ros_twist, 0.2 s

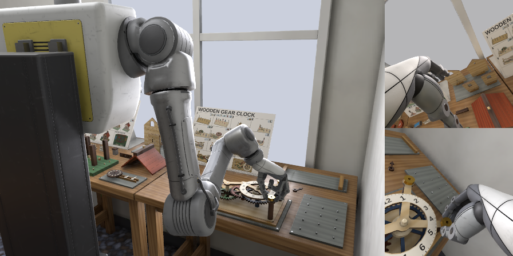R 356 -471 97, 2 1 -100, 17 -99 -1, 17, tips 16 34 134, 26 67 135, 7 67 135, -11 46 60. L 650 203 369, 0 0 -100, -100 0 0, 104, tips 9 10 133, 25 -112 135, 6 -113 135, -11 -113 131. Base. Camera -565 -525 607, 90 32 -29, 33 -94 -2

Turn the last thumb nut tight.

right_twist: {linear: {x: 0.000, y: -0.002, z: 0.000}, angular: {x: -0.02, y: 0.03, z: -2.02}}
right_gripper: {position: 0.002}
right_thumb: {thumb_x: 0.000, thumb_y: 0.000, thumb_z: 0.000}
right_index: {index_x: 0.000, index_y: 0.000, index_z: 0.000}
right_middle: {middle_x: 0.000, middle_y: 0.000, middle_z: 0.000}
right_ring: {ring_x: 0.000, ring_y: 0.000, ring_z: 0.000}
left_twist: {linear: {x: -0.001, y: -0.003, z: 0.001}, angular: {x: 0.00, y: 0.00, z: 0.00}}
left_gripper: {position: 0.104}
left_thumb: {thumb_x: 0.000, thumb_y: 0.000, thumb_z: 0.000}
left_index: {index_x: 0.000, index_y: 0.000, index_z: 0.000}
left_middle: {middle_x: 0.000, middle_y: 0.000, middle_z: 0.000}
left_ring: {ring_x: 0.000, ring_y: 0.000, ring_z: 0.000}
cmd_vel: {linear: {x: 0.000, y: 0.000}, angular: {z: 0.00}}
